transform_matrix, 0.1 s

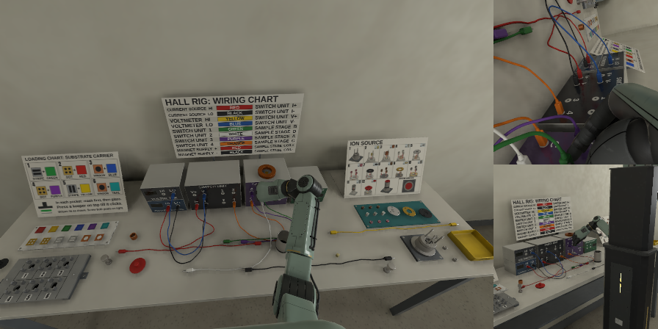R 153 666 126, -5 64 -76, -100 -4 3, 1, tips 20 42 149, 21 69 151, 8 54 75, -13 52 68. Base. Head 86 42. Camera 36 83 841, 5 74 -67, 100 -7 0
matrix: 0.013 -0.999 -0.053 0.153 -0.765 -0.044 0.642 0.666 -0.644 0.032 -0.765 0.126; gripper: 0.001; thumb: 0.020 0.042 0.149; index: 0.021 0.069 0.151; middle: 0.008 0.054 0.075; ring: -0.013 0.052 0.068
base: 0.000 0.000 0.000
head: 1.499 0.732

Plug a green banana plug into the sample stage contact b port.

matrix: 0.013 -0.999 -0.053 0.153 -0.765 -0.044 0.643 0.667 -0.644 0.032 -0.764 0.126; gripper: 0.000; thumb: 0.022 0.054 0.145; index: 0.023 0.059 0.148
